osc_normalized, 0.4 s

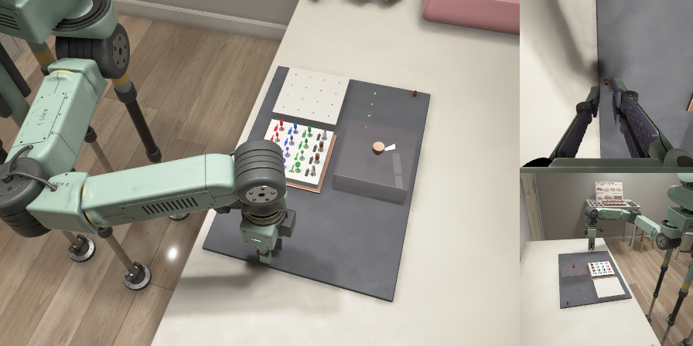R 680 -206 836, 0 0 -100, -9 100 0, 18. Base. Camera 856 -524 1628, -27 48 -83, 92 40 -6

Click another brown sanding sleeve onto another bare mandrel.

[0.001, -0.005, -0.033, 0.000, 0.000, 0.000, 0.69, 0.000, 0.000, 0.000]
